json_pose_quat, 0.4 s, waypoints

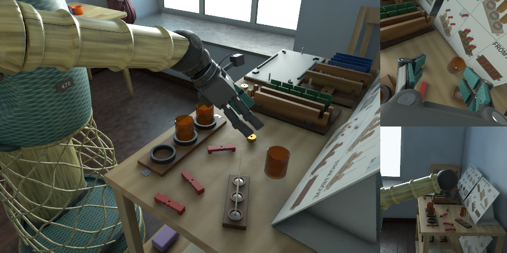R 740 104 939, 54 37 -76, 56 -83 -1, 85. Camera 954 -481 1343, -45 68 -57, 85 53 -4
{"arm": {"position": [0.740, 0.104, 0.939], "rotation": [0.106, -0.895, -0.276, -0.333], "gripper": 0.085}}

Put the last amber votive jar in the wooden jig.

{"arm": {"position": [0.795, 0.086, 0.914], "rotation": [0.072, -0.916, -0.193, -0.343]}}
